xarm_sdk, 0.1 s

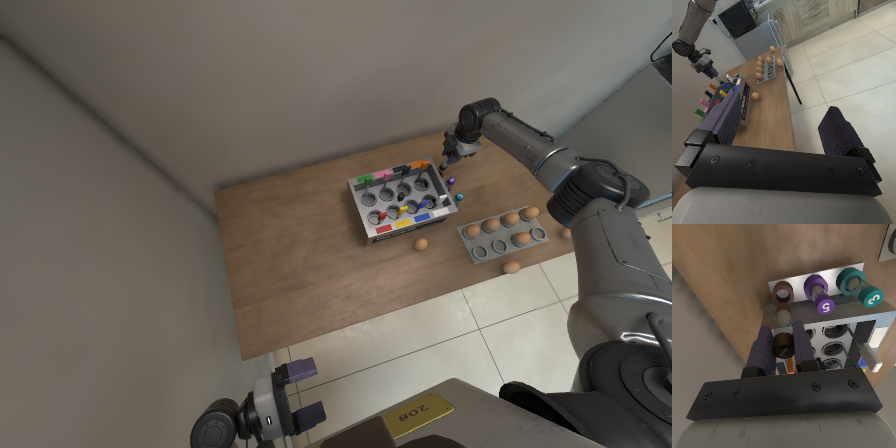R 539 -537 182, 0 1 -100, -100 7 0, 23. L 111 64 311, -8 -98 -18, -82 16 -54, 94. Base. Camera 211 -20 900, 32 -12 -94, -36 -93 0
right.set_servo_cartesian([538.5, -536.8, 181.6, 180.0, 0.5, -94.3])
right.set_gripper_position(209)
left.set_servo_cartesian([111.5, 64.4, 311.1, -108.1, -55.1, -169.5])
left.set_gripper_position(850)
base.move(0.0, 0.0, 0.0)

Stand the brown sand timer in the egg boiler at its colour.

right.set_servo_cartesian([539.4, -537.1, 153.6, 180.2, 0.1, -93.9])
right.set_gripper_position(164)
left.set_servo_cartesian([111.6, 64.5, 311.2, -108.0, -55.1, -169.5])
